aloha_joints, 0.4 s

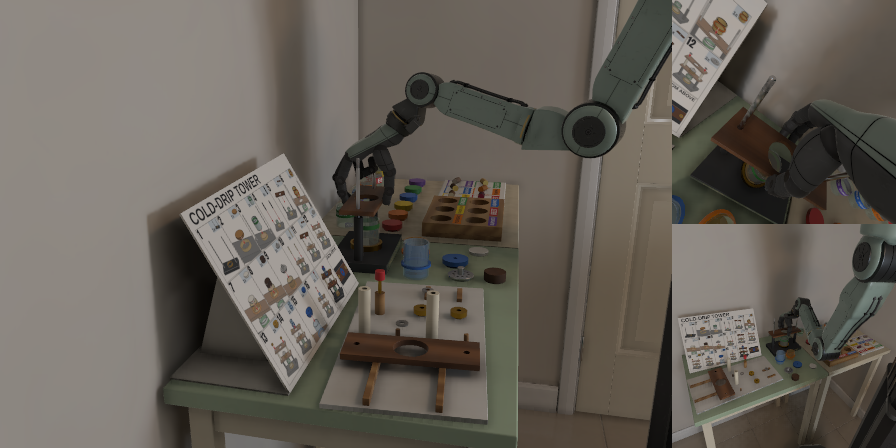R joints 51 16 89 10 -70 -17, 496 -435 139, -1 -1 -100, 82 -57 0, 68, tips 19 12 149, 31 100 150, 8 100 150, -13 51 67. Torso joints 781. Base. Camera 1053 879 529, -33 -89 -30, -94 35 -1
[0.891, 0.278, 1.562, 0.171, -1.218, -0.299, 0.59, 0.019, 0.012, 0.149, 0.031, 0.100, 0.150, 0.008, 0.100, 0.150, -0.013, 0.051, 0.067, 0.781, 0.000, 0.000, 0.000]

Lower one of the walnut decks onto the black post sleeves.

[0.891, 0.273, 1.538, 0.172, -1.185, -0.305, 0.46, 0.020, 0.030, 0.147, 0.030, 0.091, 0.149, 0.008, 0.091, 0.148, -0.013, 0.051, 0.067, 0.781, 0.000, 0.000, 0.000]
